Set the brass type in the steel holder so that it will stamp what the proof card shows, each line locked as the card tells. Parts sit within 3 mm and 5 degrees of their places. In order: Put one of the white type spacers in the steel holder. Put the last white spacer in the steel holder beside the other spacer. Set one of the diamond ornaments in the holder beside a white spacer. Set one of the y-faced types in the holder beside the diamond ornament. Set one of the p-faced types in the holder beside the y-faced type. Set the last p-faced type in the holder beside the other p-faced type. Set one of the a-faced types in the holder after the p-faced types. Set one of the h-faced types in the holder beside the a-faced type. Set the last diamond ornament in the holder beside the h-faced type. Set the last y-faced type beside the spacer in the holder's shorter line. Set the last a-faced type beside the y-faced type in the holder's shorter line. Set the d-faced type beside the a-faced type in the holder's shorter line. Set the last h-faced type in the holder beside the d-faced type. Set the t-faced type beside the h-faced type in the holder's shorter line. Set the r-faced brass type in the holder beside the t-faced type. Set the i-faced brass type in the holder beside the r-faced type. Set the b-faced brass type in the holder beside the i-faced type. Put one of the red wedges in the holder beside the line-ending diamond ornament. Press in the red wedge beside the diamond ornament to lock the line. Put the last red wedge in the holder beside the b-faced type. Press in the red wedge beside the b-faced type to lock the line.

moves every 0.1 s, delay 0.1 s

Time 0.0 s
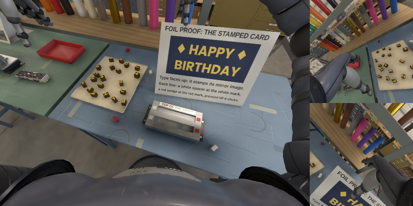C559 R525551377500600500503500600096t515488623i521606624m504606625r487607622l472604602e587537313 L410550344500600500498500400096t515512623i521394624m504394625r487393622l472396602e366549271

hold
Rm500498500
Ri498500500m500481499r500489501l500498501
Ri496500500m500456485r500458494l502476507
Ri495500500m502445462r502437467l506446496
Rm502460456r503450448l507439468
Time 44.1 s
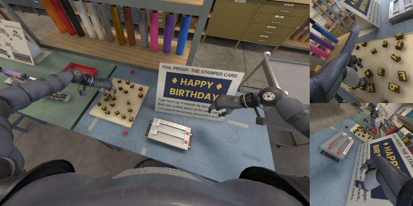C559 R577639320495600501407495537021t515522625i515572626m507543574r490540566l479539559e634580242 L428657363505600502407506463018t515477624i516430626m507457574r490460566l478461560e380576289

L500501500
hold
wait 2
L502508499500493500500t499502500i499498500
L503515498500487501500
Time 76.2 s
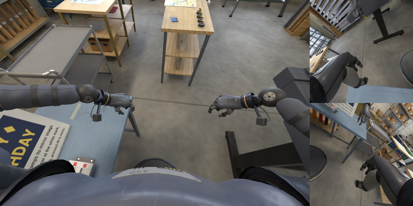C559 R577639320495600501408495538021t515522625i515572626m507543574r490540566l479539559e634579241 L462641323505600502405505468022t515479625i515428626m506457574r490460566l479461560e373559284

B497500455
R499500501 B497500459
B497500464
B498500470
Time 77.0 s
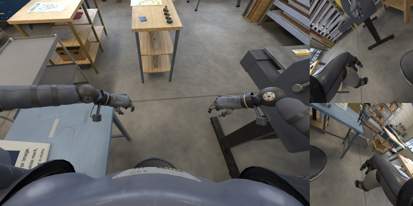C559 R577639320495600501407495537021t515522625i515572626m507543574r490540566l479539559e633580242 L462641323505600502405505468022t515479625i515428626m506457574r490460566l479461560e373559284

B499500499
B494500508
B486500521
R499499499 B477499534
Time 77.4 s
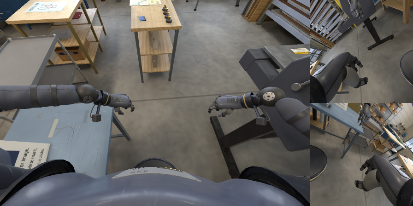C559 R577639319495600501407495537021t515522625i515572626m507543574r490540566l479539559e633579240 L462642322505600501405505468022t515479625i515428626m506457574r490460566l479461560e373559282

L498498496 B470499545
R498498497 B463498554
R499499499 L499499498 B457498562
B452497569
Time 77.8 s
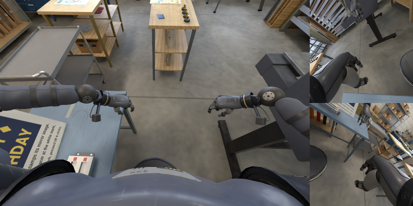C559 R577639320495600501407495537021t515522625i515572626m507543574r490540566l479539559e634580242 L462641323505600502405505468022t515479625i515428626m506457574r490460566l479461560e373559283

L500500499 B449497574
R500499499 B447496577
B446496578
B447496577
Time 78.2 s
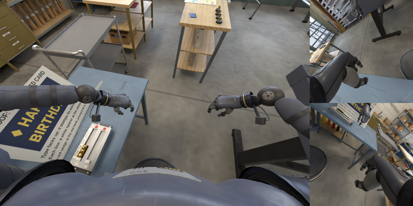C559 R577638320495600501407495537021t515522625i515572626m507543574r490540566l479539559e634580242 L462641323505600502405505468022t515479625i515428626m506457574r490460566l479461560e373559283

B449497573
B452497568
B456497563
B462498555
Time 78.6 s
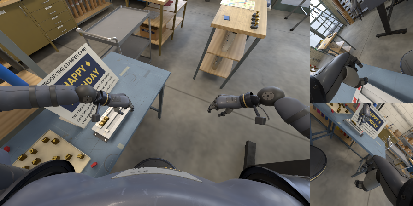C559 R576638320495600501407495537021t515522625i515572626m507543574r490540566l479539559e634580242 L461641323505600502405505468022t515479625i515428626m506457574r490460566l479461560e375559289

B469498544
R501501501 B476499533
R502501501500500500500 L502501502 B484499522
B493499509
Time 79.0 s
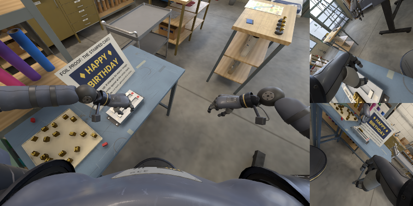C558 R577638320495600501407495537021t515522625i515572626m507543574r490540566l479539559e634580243 L462641323505600502405506468022t515479625i515428626m506457574r490460566l479461560e373559286

R502501502 L502500502
hold
hold
hold
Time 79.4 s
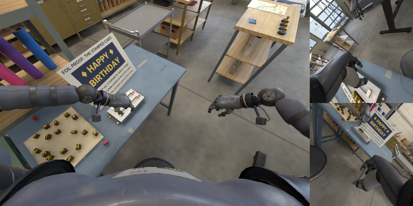C559 R577639320495600501407495537021t515522625i515572626m507543574r490540566l479539559e633580241 L462641323505600502405505468022t515479625i515428626m506457574r490460566l479461560e373559283

hold
hold
R500500500
hold
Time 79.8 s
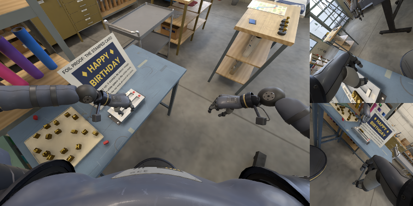C559 R577639320495600501407495537021t515522625i515572626m507543574r490540566l479539559e634580242 L462641323505600502405505468022t515479625i515428626m506457574r490460566l479461560e373559284

hold
L495500500500501500500 B500500500
L487500500500502500500
L470502502500505500500
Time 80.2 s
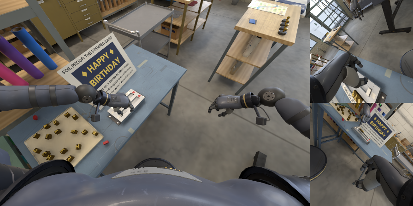C559 R577639320495600501407495537021t515522625i515572626m507543574r490540566l479539559e633580242 L459641323505600502405505469022t515479625i515428626m506457574r490460566l479461560e372559282

L454503502500507500500
L442503500500509500500
L434504497500511500500
L432504494500512500500
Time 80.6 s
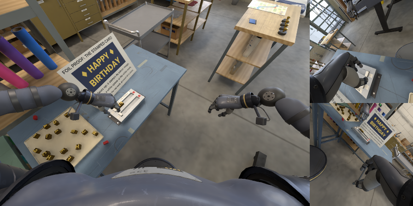C559 R577639320495600501407495537021t515522625i515572626m507543574r490540566l479539559e634580242 L436643323505600501402505481021t515479625i515428626m506457574r490460566l479461560e365559267

L433503491500512500500
L434503487500512500500
L434504483499512500500
L435505479499512501500
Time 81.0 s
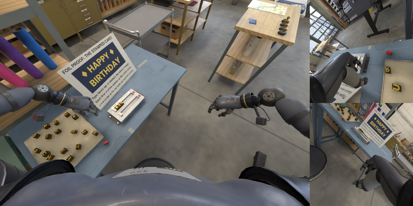C559 R577639320495600501407495537021t515522625i515572626m507543574r490540566l479539559e633580242 L407644317506600500400506498021t515479625i515428626m506457574r490460566l479461560e362557256

L436505475500512501500
L438504470500512501500
L440504466499512501500
L443505462499512501500
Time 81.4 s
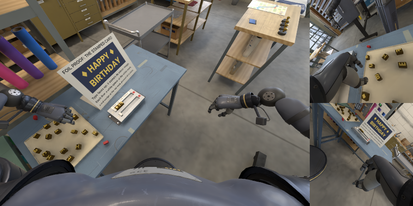C559 R577639320495600501407495537021t515522625i515572626m507543574r490540566l479539559e634580242 L380646305506600500401506516021t515479625i515428626m506457574r490460566l479461560e361555249

L445505459499512501500
L447505456499511501500
L450505454499511501500
L456508454500511501500
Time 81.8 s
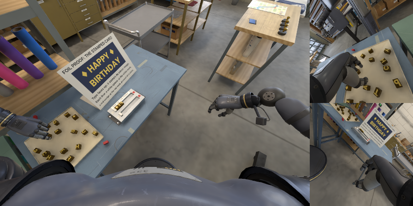C559 R577639320495600501407495537021t515522625i515572626m507543574r490540566l479539559e634580242 L358647286505600499405505531021t515479625i515428626m506457574r490460566l479461560e361554244

L462513458500510501500
L474517470499507501500
L487519484499504500500
L495517494
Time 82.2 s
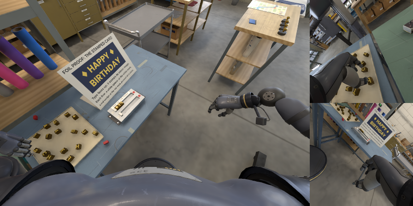C559 R577639320495600501407495537021t515522625i515572626m507543574r490540566l479539559e634580242 L346654273505600498409505541021t515479625i515428626m506457574r490460566l479461560e361555245

L499512499
L500507500
hold
hold
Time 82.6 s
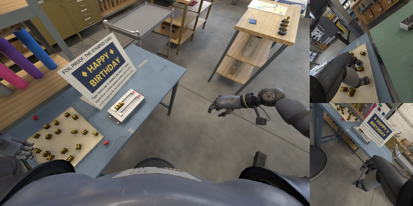C559 R577639320495600501407495537021t515522625i515572626m507543574r490540566l479539559e634580242 L346657272505600498409505541021t515479625i515428626m506457574r490460566l479461560e361557248

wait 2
L501497500
L501494500
L500493500
L500494501
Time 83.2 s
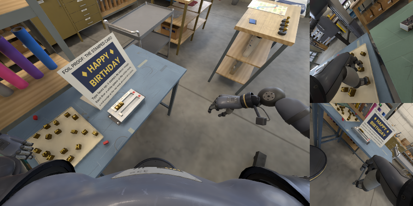C559 R577639320495600501407495537021t515522625i515572626m507543574r490540566l479539559e634580242 L346656272505600498409505541021t515479625i515428626m506457574r490460566l479461560e361556246

L499496505
L497499509
L496502512
L496504512
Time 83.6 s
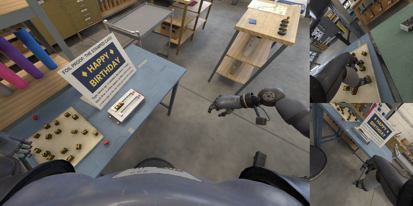C559 R577639320495600501407495537021t515522625i515572626m507543574r490540566l479539559e634580242 L345655275505600498409505541021t515479625i515428626m506457574r490460566l479461560e361557248

L497505509
L499505504
L500504501
L500503500
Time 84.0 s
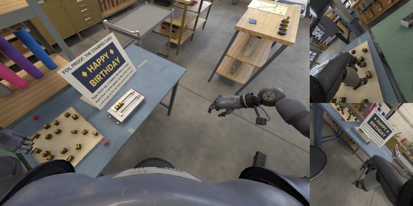C559 R577639320495600501407495537021t515522625i515572626m507543574r490540566l479539559e634580242 L344657278505600498409505541021t515479625i515428626m506457574r490460566l479461560e362560252

hold
hold
hold
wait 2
L499507500500501501500
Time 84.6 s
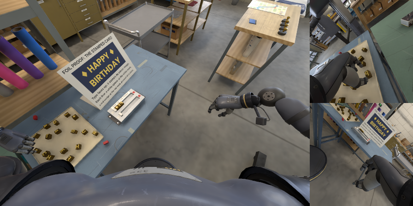C559 R577639320495600501407495537021t515522625i515572626m507543574r490540566l479539559e634580242 L344657278505600498409505541021t515479625i515428626m506457574r490460566l479461560e362560252

L499515500
L500519500500501500500
L500517500
L500510500
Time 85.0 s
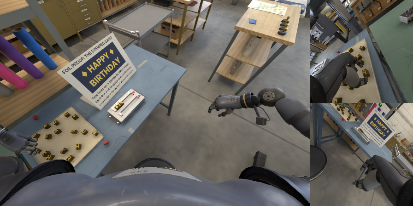C559 R577639320495600501407495537021t515522625i515572626m507543574r490540566l479539559e634580242 L344663278504600498410505543021t515479625i515428626m506457574r490460566l479461560e363564256

hold
hold
hold
Lt500494500i500505500
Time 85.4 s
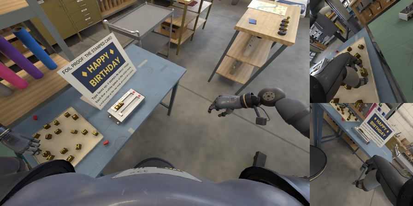C559 R577639320495600501407495537021t515522625i515572626m507543574r490540566l479539559e634580242 L344665278504600498410505543021t515479625i515428626m506457574r490460566l479461560e363565257

Li500506500
Lt500493500i500506500
Lt500494500i500506500
Lt500494500i500506500
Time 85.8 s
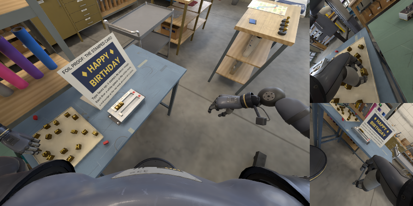C559 R577639320495600501407495537021t515522625i515572626m507543574r490540566l479539559e634580242 L344665278504600498410505543012t515472625i516433626m506457574r490460566l479461560e363565257

Lt500496499i500504499
Lt501490496i501511496m500500498r500499499l500500498
Lt501483494i502517494m500500497r500500497
L500498500t502480493i503519493m500500497l501500497
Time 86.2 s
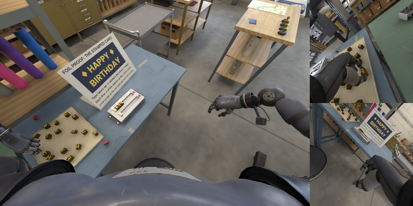C559 R577639320495600501407495537021t515522625i515572626m507543574r490540566l479539559e634580242 L344665278504600498410505543010t515471624i515436625m507457573r490460564l478461558e363565257

L500484499i503518494m500500497r500500497
L500469500m500500497r500500497l501499498
L501463501m500500497r500500497l500500498
L503466503m500500497r500500497l500500498
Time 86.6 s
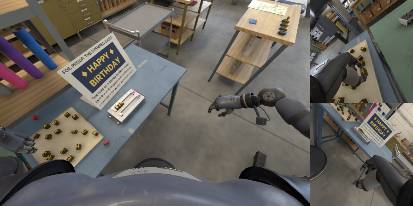C559 R577639320495600501407495537021t515522625i515572626m507543574r490540566l479539559e634580242 L344655278504600498410504543009t515470624i515436625m507456569r490460561l479460555e361558250

L509478511500499500500
L516489520500497500500m500500497r500499497l500499498
L522496528499495500500
L526499532499493499500t501481494m500500497l500499498
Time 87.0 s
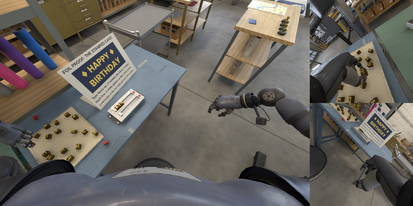C559 R577639320495600501407495537021t515522625i515572626m507543574r490540566l479539559e634580242 L350648286504600498408504539009t515470624i515436625m507456566r490459558l479459553e361556248

L529500533500491499500
L530500532501489500500m500499498r499499499l500499498
L530499531501487500500
L531499531500485500500
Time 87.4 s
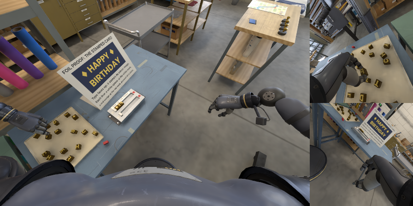C559 R577639320495600501407495537021t515522625i515572626m507543574r490540566l479539559e634580242 L362648300504600499403505524009t515470624i515436625m507455563r490458557l478458551e362557252

L532500531500483500500r500498499
L532500531500481500500
L532499529501479499500
L533499528501478500500
